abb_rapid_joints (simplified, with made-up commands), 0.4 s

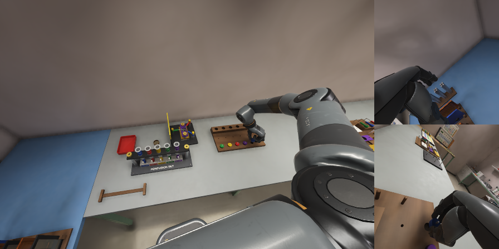R joints 67 66 -116 54 -89 72 -46, 456 -570 59, -5 -3 -100, -62 -78 5, 16, tips 17 31 122, 25 64 124, 6 64 123, -13 40 59. L joints 35 142 -62 111 -92 52 -101, 347 602 357, 0 1 -100, -23 -97 -1, 96, tips 17 13 122, 29 -106 123, 6 -107 125, -18 -107 121. Torso joints 728. Base. Head -17 48. Camera 126 -24 721, 64 -20 -74, -30 -95 0
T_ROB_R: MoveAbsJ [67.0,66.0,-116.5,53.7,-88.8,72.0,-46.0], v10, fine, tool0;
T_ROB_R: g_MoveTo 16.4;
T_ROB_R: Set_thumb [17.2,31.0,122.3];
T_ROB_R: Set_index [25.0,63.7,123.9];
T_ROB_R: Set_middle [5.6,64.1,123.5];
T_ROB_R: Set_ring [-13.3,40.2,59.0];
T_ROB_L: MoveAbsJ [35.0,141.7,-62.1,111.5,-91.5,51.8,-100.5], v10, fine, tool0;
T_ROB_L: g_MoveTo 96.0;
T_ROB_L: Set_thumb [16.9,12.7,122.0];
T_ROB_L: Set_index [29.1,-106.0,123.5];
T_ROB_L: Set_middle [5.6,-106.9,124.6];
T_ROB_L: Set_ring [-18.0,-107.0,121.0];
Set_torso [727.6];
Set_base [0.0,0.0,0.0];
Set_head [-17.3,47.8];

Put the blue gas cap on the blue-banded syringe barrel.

T_ROB_R: MoveAbsJ [82.3,78.0,-117.4,77.9,-97.7,80.3,-43.0], v300, fine, tool0;
T_ROB_R: g_MoveTo 1.7;
T_ROB_R: Set_thumb [20.3,57.1,112.0];
T_ROB_R: Set_index [24.1,48.6,118.8];
T_ROB_R: Set_middle [5.6,49.8,117.4];
T_ROB_R: Set_ring [-13.3,41.6,57.1];
T_ROB_L: MoveAbsJ [34.9,141.6,-62.1,111.4,-91.5,51.8,-100.5], v10, fine, tool0;
